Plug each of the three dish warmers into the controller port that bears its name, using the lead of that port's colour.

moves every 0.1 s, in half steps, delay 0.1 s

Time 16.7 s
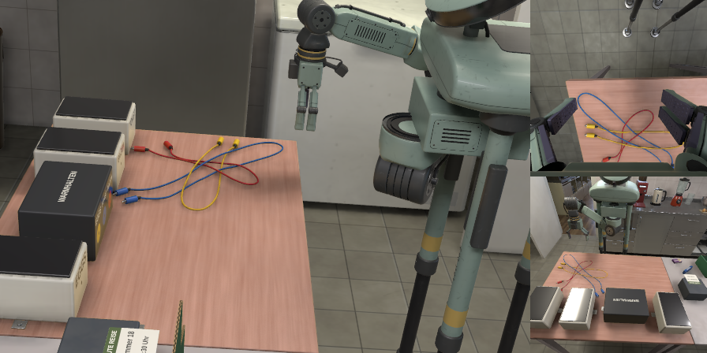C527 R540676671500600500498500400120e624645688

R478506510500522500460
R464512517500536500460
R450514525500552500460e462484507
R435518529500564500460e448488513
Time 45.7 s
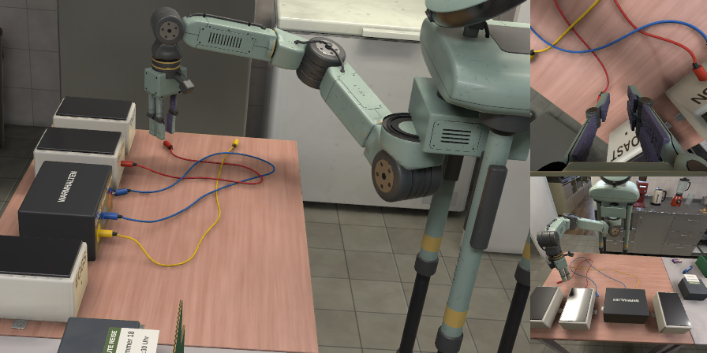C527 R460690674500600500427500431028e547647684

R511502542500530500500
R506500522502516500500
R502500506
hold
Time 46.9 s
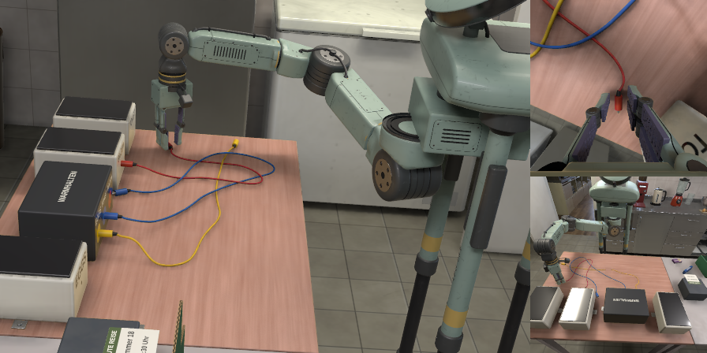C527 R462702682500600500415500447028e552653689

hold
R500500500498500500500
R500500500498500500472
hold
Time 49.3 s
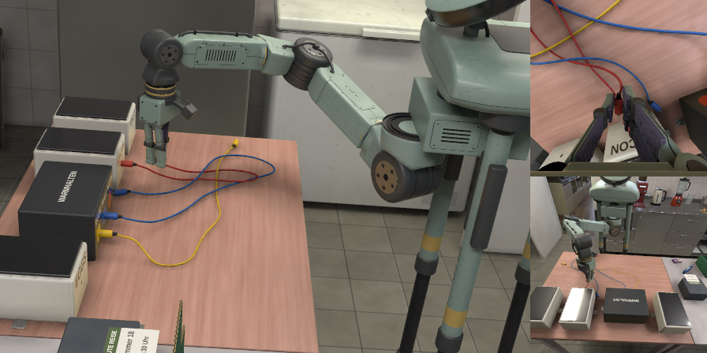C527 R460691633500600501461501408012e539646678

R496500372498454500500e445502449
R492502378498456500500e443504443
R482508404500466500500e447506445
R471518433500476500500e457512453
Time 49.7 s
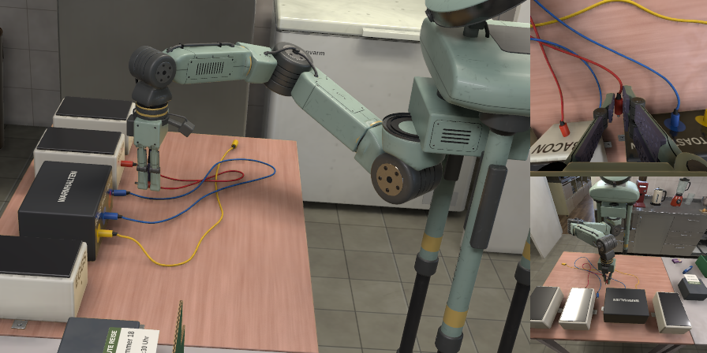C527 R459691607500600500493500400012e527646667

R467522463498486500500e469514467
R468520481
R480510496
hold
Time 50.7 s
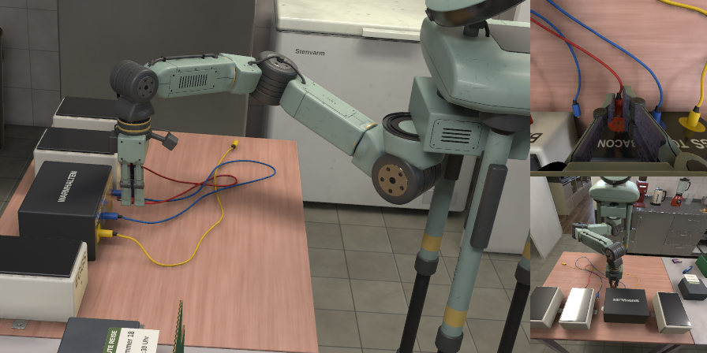C527 R452695600500600500501500400012e519649659

R490500500
R490500500
R490500500
R490500500
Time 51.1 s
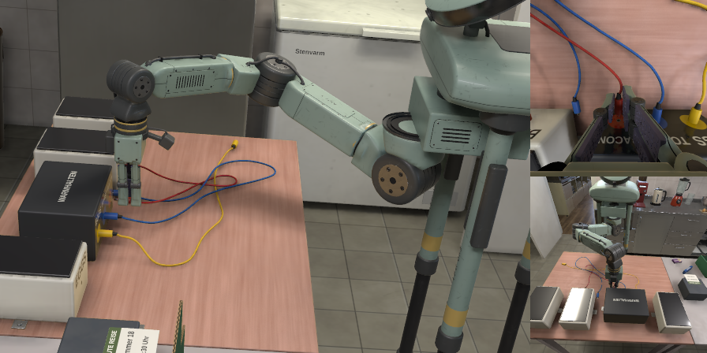C527 R450695600500600500502500400012e518649658

R490500500
R490500500500500502500
R490500500
R488500500
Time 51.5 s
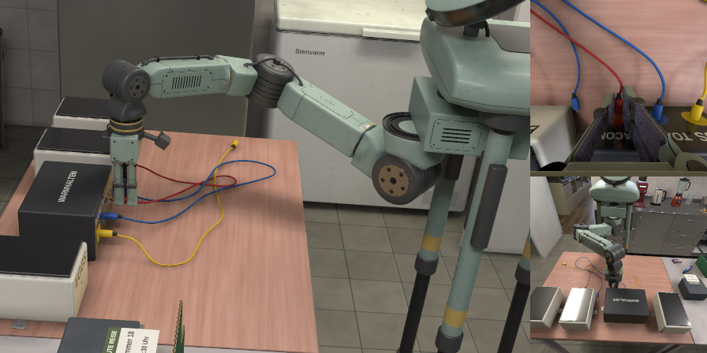C527 R449695600500600500502500400012e517650657

R486500500500500504500
R484500500
R482500500
R478500500500500506500
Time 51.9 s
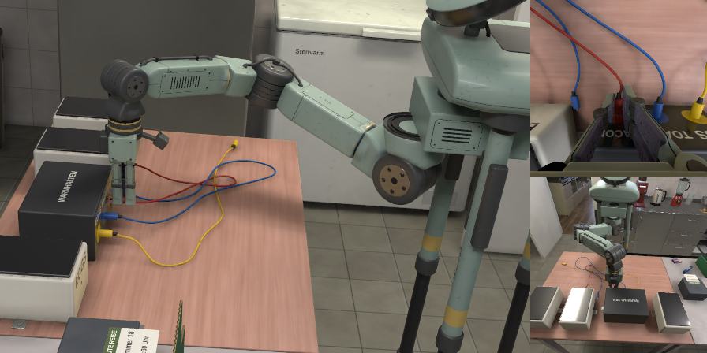C527 R448695600500600500502500400012e517650656

R476502500
R474502500500502508500
hold
hold
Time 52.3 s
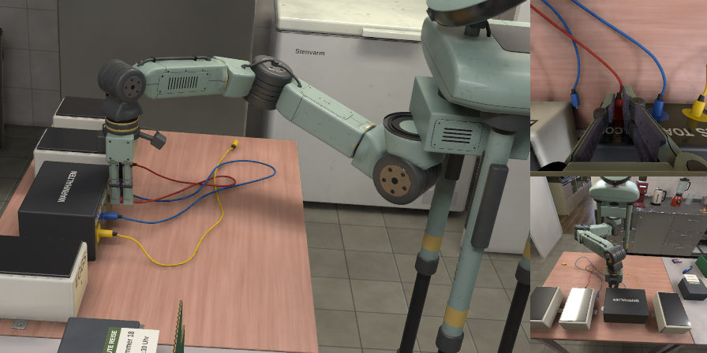C527 R446695600500600501502501400012e516650654

R492500500498500504500
R502500500498500502500
R504500500
R504500500
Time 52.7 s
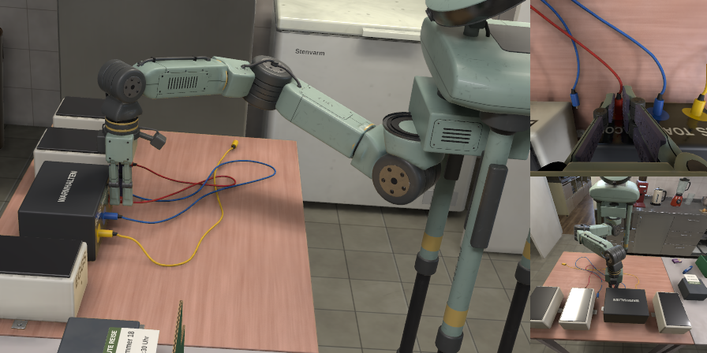C527 R446695600500600500502500400012e516650655

hold
hold
R502500500500500498516
hold
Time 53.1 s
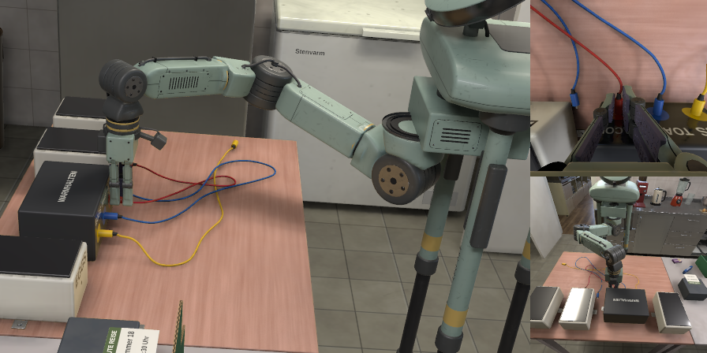C527 R447695600499600500502500400012e516650656

hold
R500498500
R500496500
R502492500e504488498
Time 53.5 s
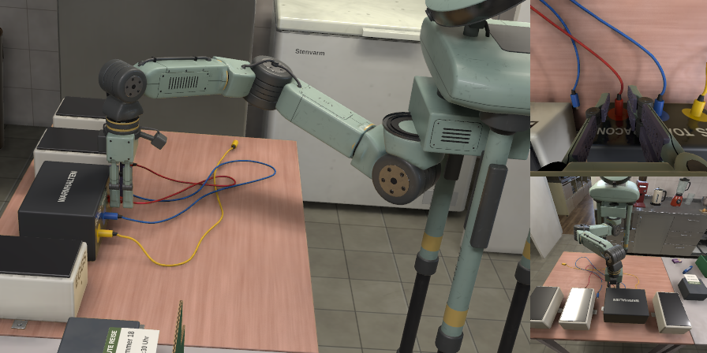C527 R447695600500600500502500400029e516651655

R512484500
R522474506
R527468530500498500500
R523472560500494500500
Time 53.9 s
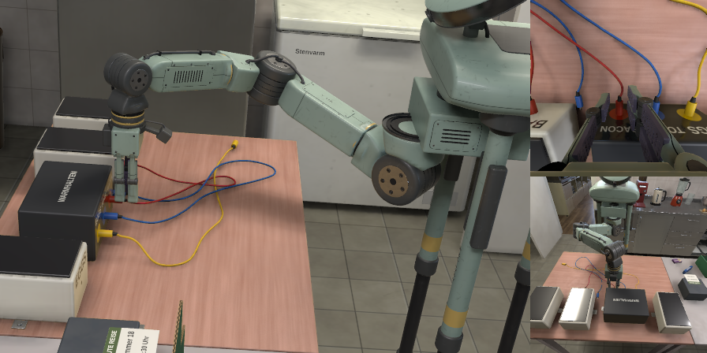C527 R450691601500600500502500400029e518648656

R503488586500492500500e531498543
R478504596500492500500e521506532
R469512573
R471510544
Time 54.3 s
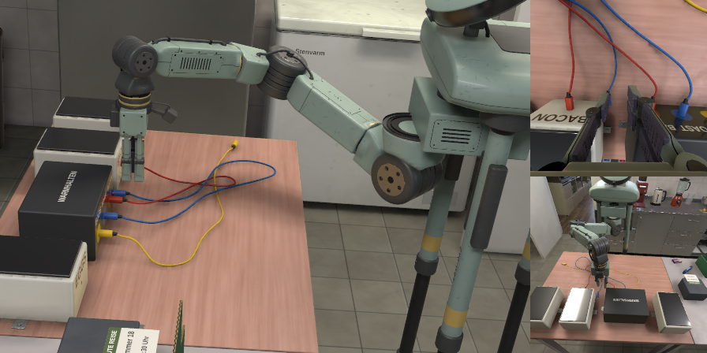C527 R449689618500600500507500400029e524647665

R482504520
hold
hold
hold
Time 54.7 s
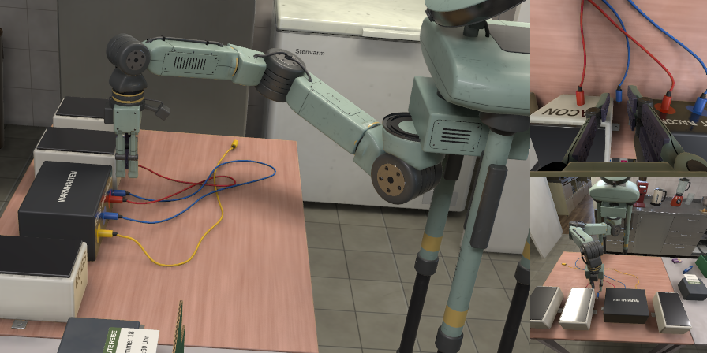C527 R446690622500600500507500400029e523649665

hold
R496516498
R494534498
R492548498
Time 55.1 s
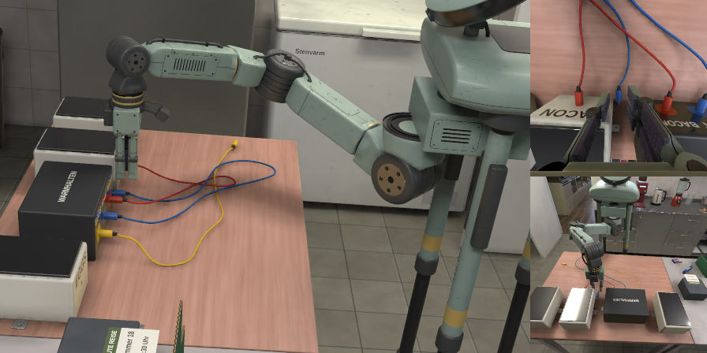C527 R445692622500600500507500400029e523649665

R494550500e498520506
R498546500500498500500e500516506
R500538500
R500520500
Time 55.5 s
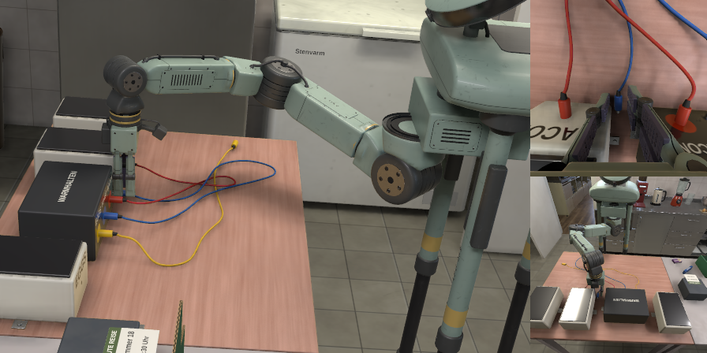C527 R445702622500600500508500400028e522654666

hold
hold
R500500500500500500472
hold
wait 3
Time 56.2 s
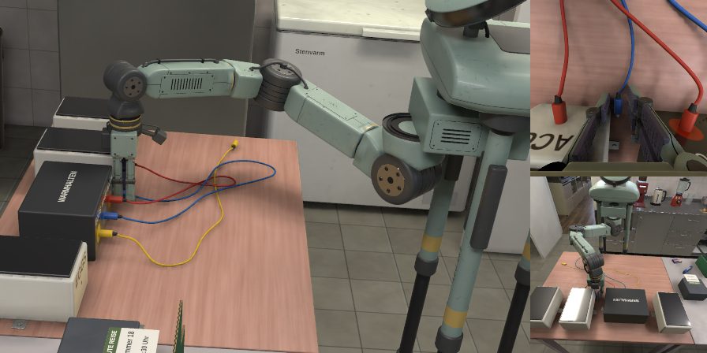C527 R444704622500600500508500400028e522655666

hold
hold
hold
hold
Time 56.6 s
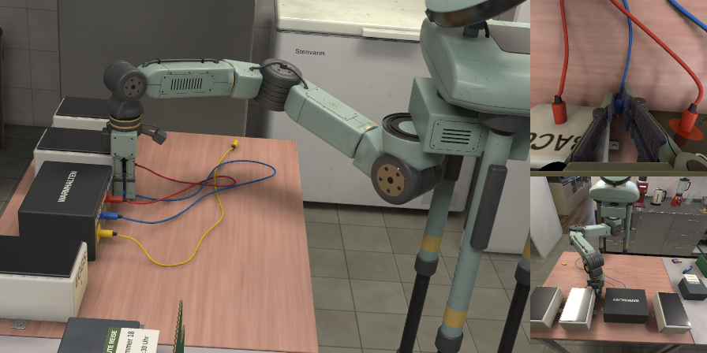C527 R444704622500600500508500400014e522655666

hold
hold
hold
hold
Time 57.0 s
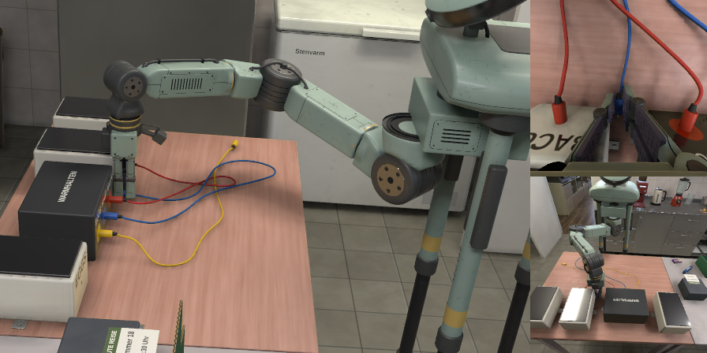C527 R444704622500600500508500400013e522655666

hold
R514492502
R530480505
R544452511
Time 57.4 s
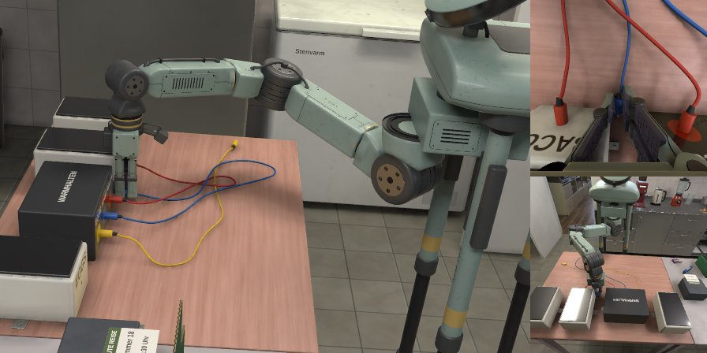C527 R446703622500600500508500400012e523655667

R548430523e536462525
R539442563500502498500e545468533
R524468602500504498500e549488541
R512490624498506498500e547504543
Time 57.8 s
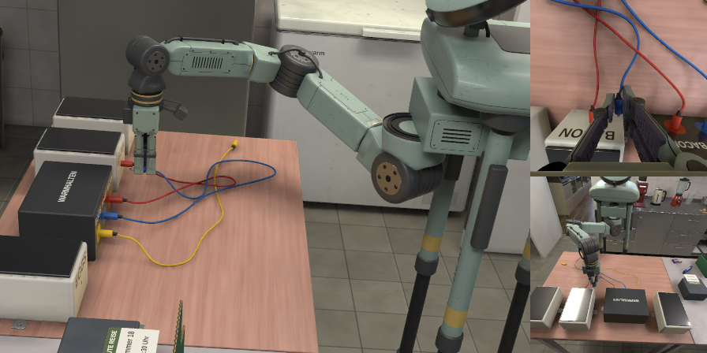C527 R455692631499600500507500400012e531649673

R508496630e545508539
R508500632502504500500e539506533
R506502632502504500500e536506527
R506502624502504500500e526502518
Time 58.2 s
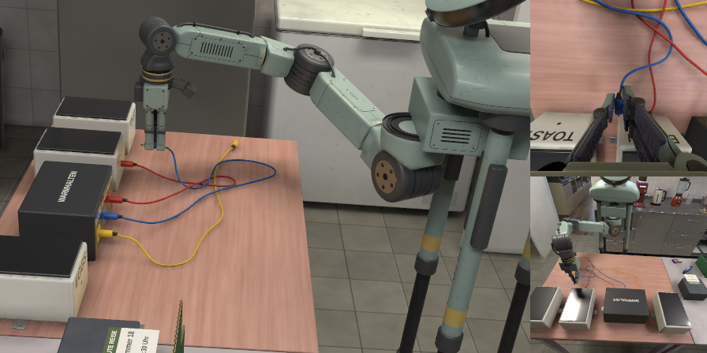C527 R457691659500600499504499400012e541651681

R504502622502504500500e520506514
R490508594e502510504
R477516568502502500500e484508492
R469522535
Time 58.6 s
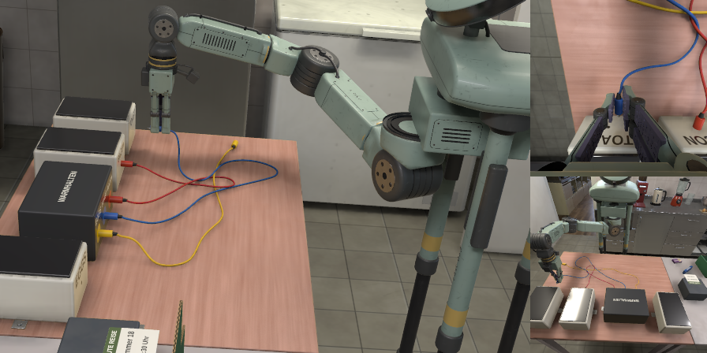C527 R455693683500600499502499400012e543653684

R470520515
R480512502
hold
hold
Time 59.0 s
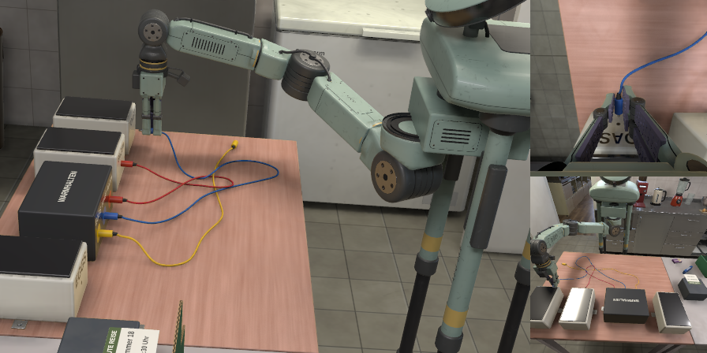C527 R451695685500600500501500400012e539654681

hold
hold
R496500500
R492498500
R490498500
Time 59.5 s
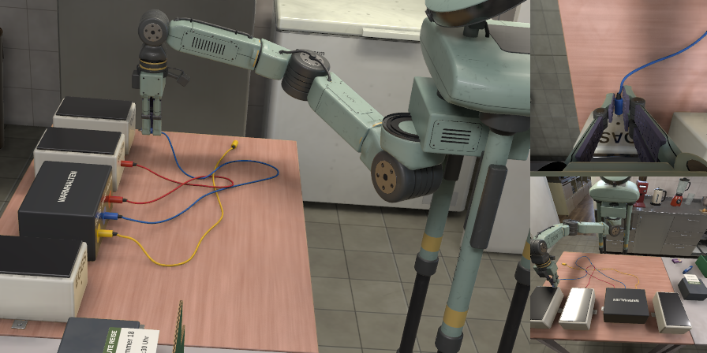C527 R451695685500600500501500400012e539654681

R490500500
R490500500
R490500500
R490500502500500502500
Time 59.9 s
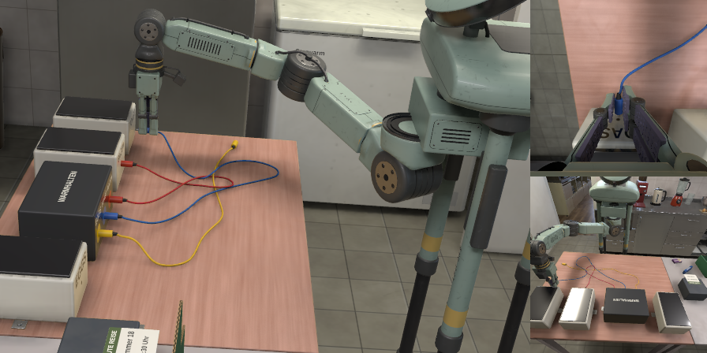C527 R449695685500600500502500400012e537654679

R490500500
R490500500
R488500500500500502500
R486500500
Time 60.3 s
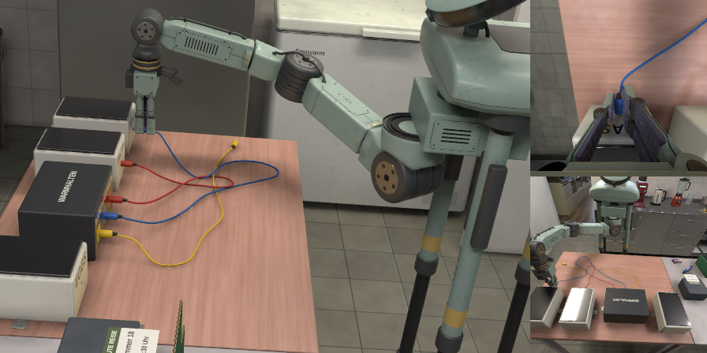C527 R447695685500600500501500400012e535654678

R482500500500500504500
R480500500500500506500
R478500500
R476500500502500508500
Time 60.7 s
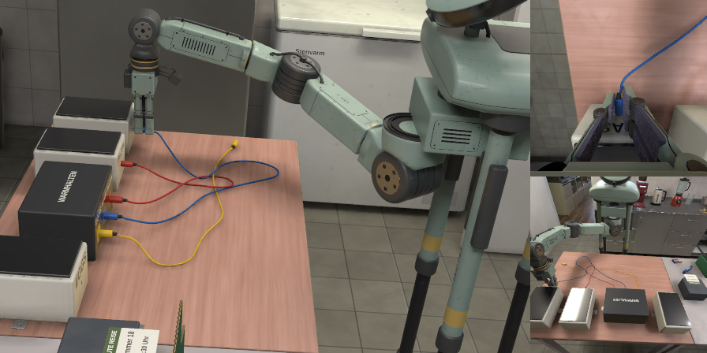C527 R446695685501600500502500400012e533655677

R474500500
R476500500
hold
R480500500
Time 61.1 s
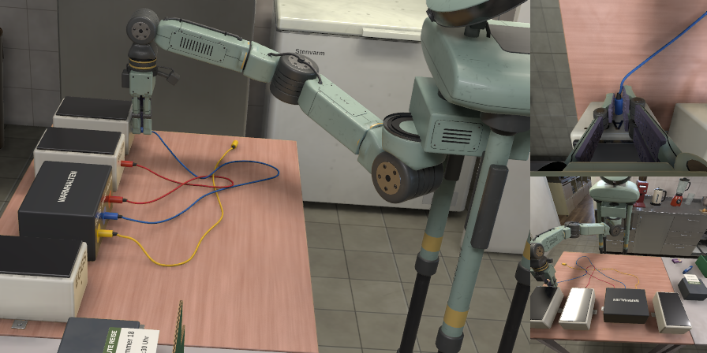C527 R445695685501600500502500400012e532655676

hold
R482500500
R492500500500502506500
R502500500500502502500
R504500500
hold
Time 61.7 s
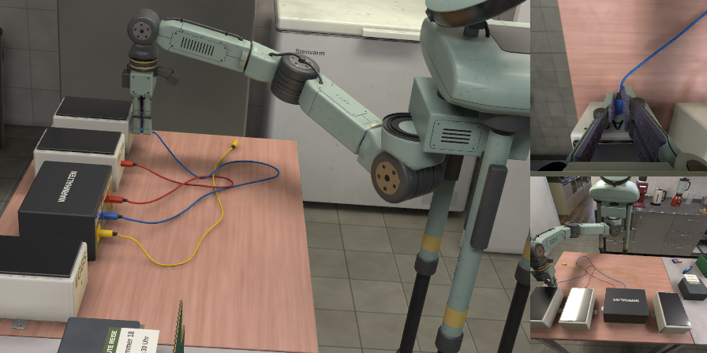C527 R445695685500600500501500400012e533655677

hold
R502498500500500498516
R500498500
hold
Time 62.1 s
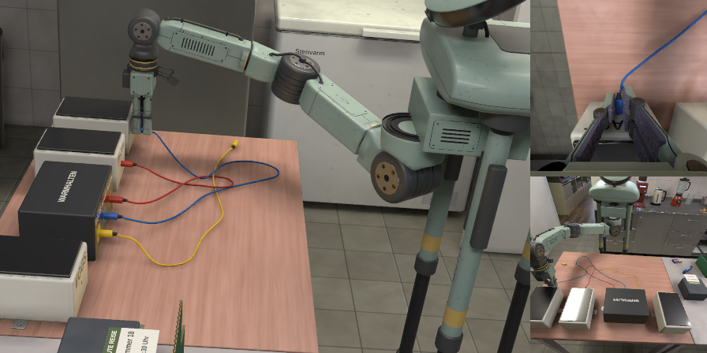C527 R445695685500600500501500400013e533655677

R500498500
R500498500
R502494500
R510486500
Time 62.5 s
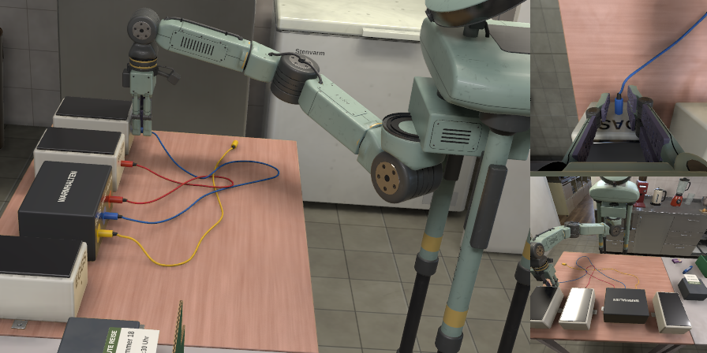C527 R445695685500600500501500400028e533655677

R522476500
R540470503500510500500e542480525
R554468503500526500500e557478533
R562482507500546500500e563484537
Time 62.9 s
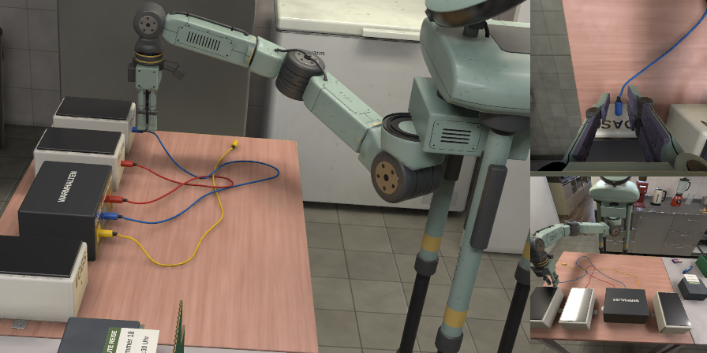C527 R450690685500600500498500400028e537652679

R568494507500562500500e569490539
R570504509498568500500e571494537
R572504509498572500500e571494533
R572504507498572500500e572494529
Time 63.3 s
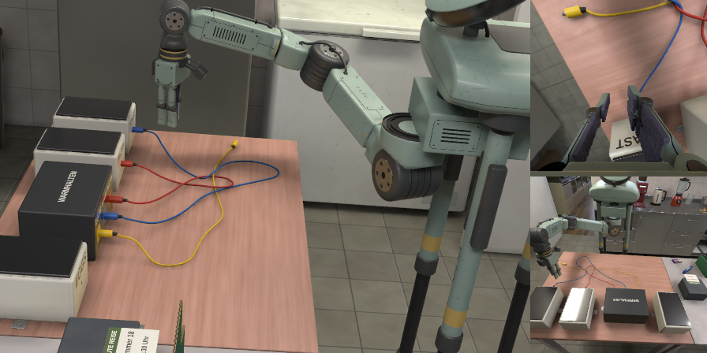C527 R464688686499600501459500409028e552649688

R572504507498572498500e572490523
R574504509498574498500e572488519
R570504509498572500500e572488515
R570504509500572500500e572486511
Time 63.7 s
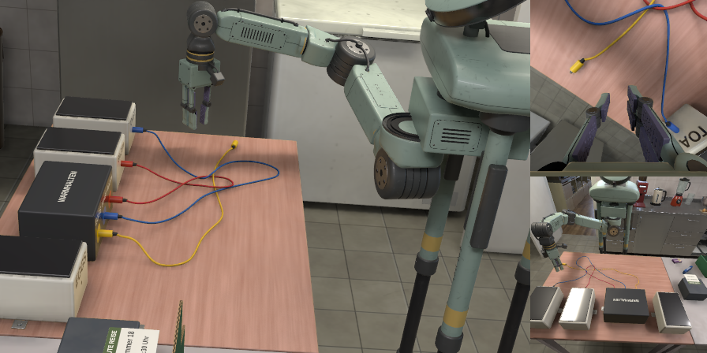C527 R479689688500600500418500442028e568647693

R572502509500570498500e570486507
R566502507498566498500e566486503
R556502507498558500500e558486499
R542502505500544500500
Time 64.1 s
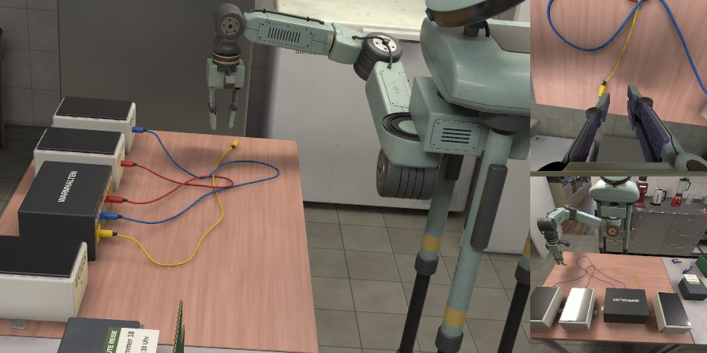C527 R494690690500600500401500489028e583644695

R528502502500528498500
R514502502498514498500
hold
R500500500500500500500
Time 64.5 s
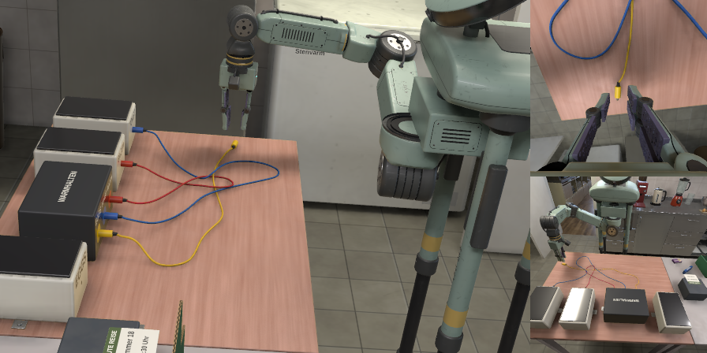C527 R501690690500600500401500513028e590643694

hold
hold
R500514500500502500500
R500532498500504500500
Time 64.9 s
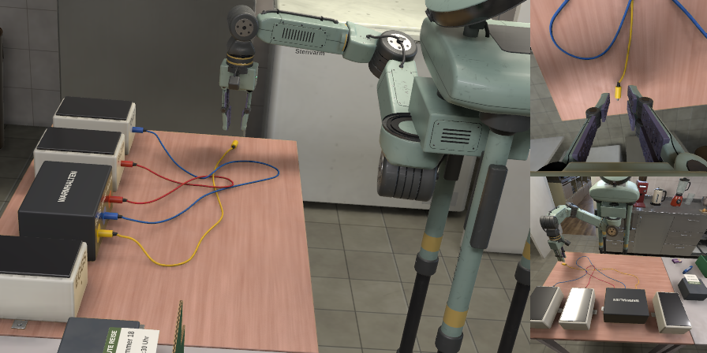C527 R501690690500600500401500513028e590643694

R500548498500506500500
R500554498500506500500e504518506
R500548498e504512504
R500536498e502512504
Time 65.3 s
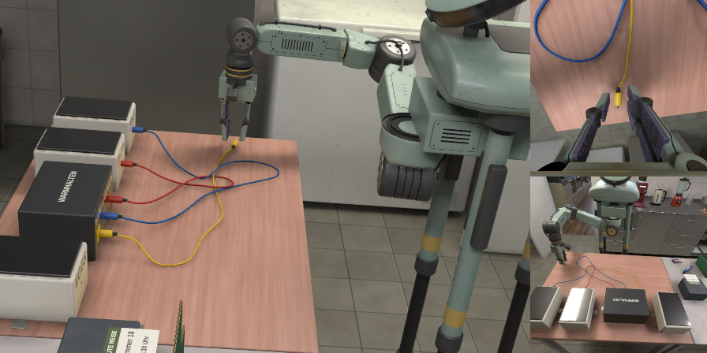C527 R501700690500600500401500517028e591647696

R500520500
hold
hold
R500498500500500500472
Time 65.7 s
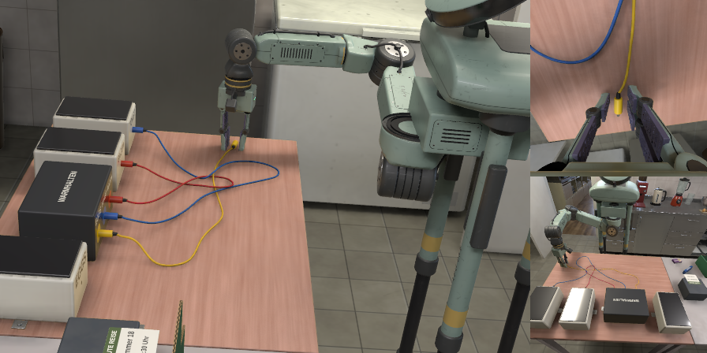C527 R501704690500600500401500517028e591648696

hold
hold
hold
hold
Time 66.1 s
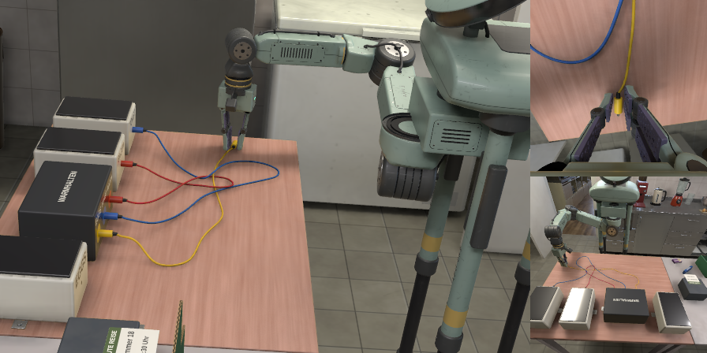C527 R501704690500600500401500517015e591648696

hold
hold
hold
hold
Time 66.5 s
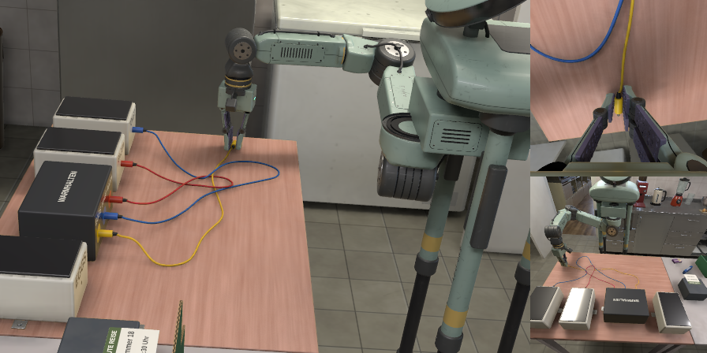C527 R501704690500600500401500517013e591648696

hold
R500484500
R500462496500498500500
R494438476500492500500
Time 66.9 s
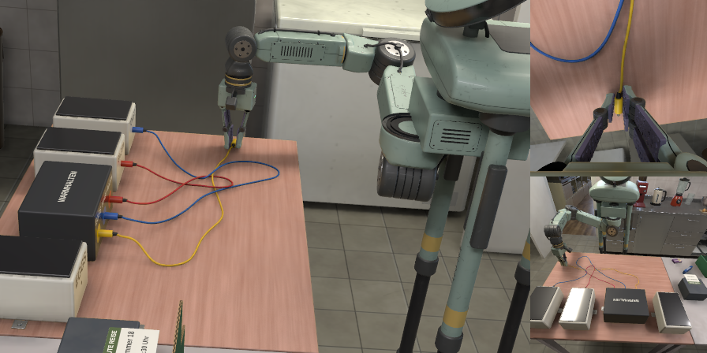C527 R500702690500600500401500517012e591648696

R487430450500484500500
R477452414500474500500e464470487
R472484386500466498500e450480489
R466498371500460498500e438486489
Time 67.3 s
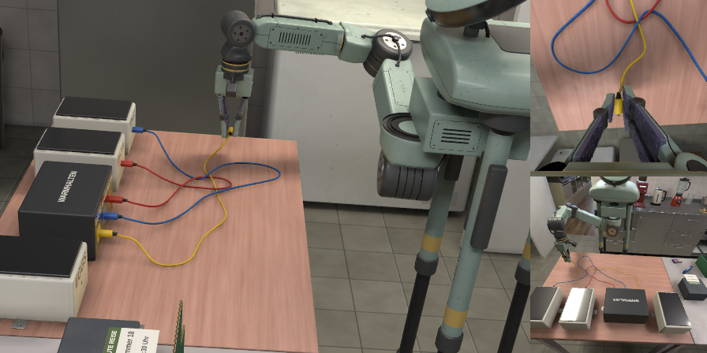C527 R497690677500600501400500503012e587642694

R466502367498458500500e430494489
R468500371498460502500e426496485
R468500371498460500500e416502481
R466500371498460500500e402524480
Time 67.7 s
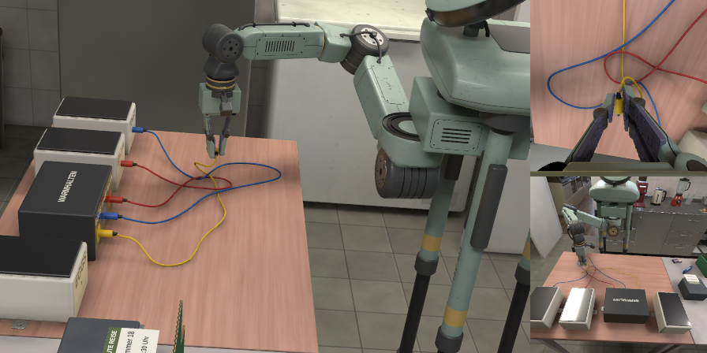C527 R490690649500600501404500473012e572640691

R466500369498460500500e394526470
R466500371498460500500e401510458
R466500371500460500500e403498446
R466500369500460502500e403498436
